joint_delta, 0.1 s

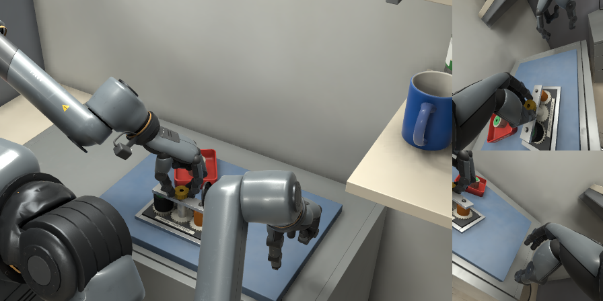R joints -14 32 6 141 25 -87 20, 434 -338 117, 1 0 -100, 100 -6 1, 60, tips 17 9 124, 27 85 125, 6 85 125, -13 40 67. L joints 95 43 -106 116 47 -34 67, 495 -93 103, 0 0 -100, -61 79 0, 19, tips 17 -30 124, 25 -67 126, 6 -64 124, -13 -40 62. Torso joints 635. Camera -315 -601 885, 72 37 -59, 46 -89 1

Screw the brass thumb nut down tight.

R499500499501499500500501t500500500i500500500m500500500r500501499 L532500471490549566423485t501481494i499514496m500508497r500500498
